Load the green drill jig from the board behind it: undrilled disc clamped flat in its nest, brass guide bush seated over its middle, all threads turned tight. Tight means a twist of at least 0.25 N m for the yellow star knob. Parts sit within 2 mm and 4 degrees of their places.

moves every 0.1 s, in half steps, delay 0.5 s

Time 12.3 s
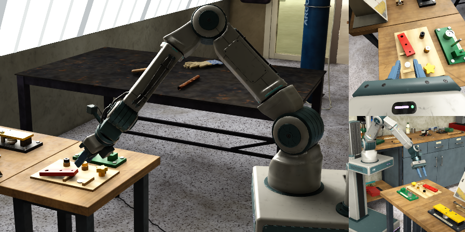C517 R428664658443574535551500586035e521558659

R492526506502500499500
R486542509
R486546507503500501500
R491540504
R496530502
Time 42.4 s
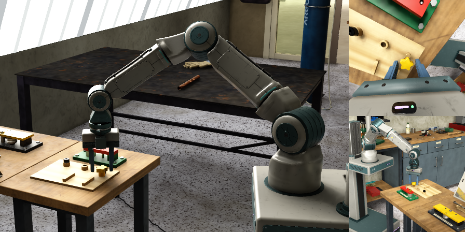C517 R442675671500600501599500513047e518572673

hold
R500482500
R501462502500498500500
R499434507500488500500
R498420519500476500500
R493430547500468500500
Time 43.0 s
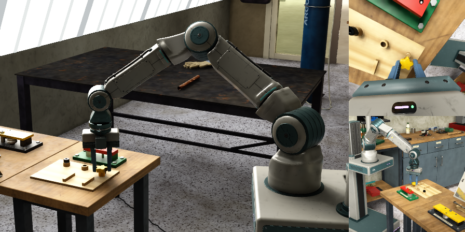C517 R442675671500600501599500513034e518572673

R492452577498466501500
R489478598498468501500
R488492605500468500500
R488500601500468500500
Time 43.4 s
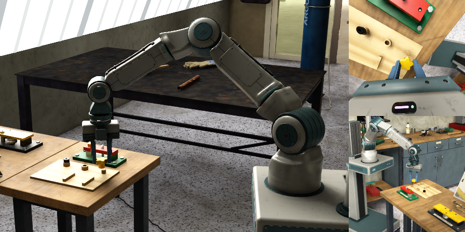C517 R442668672500600501599500516034e520569673

R489504594500466500500
R490510573500466500500
R493516547503468501500
R498512523503480501500
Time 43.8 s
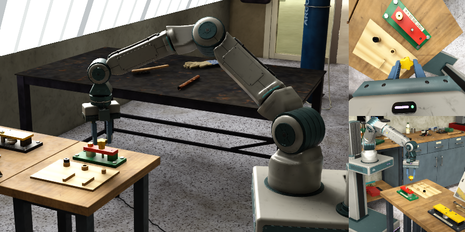C517 R441657688500600500592500540034e524570678

hold
hold
R499500498
hold
